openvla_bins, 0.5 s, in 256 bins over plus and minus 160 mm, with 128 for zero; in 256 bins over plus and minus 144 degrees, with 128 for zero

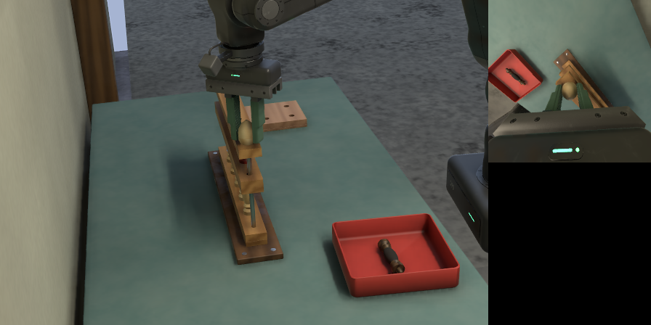R 5 -48 1279, 6 89 44, -89 -15 42, 28. Base. Camera 736, -6 -89 -44

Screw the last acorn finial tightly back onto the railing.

127 128 128 129 143 136 95 128 128 128
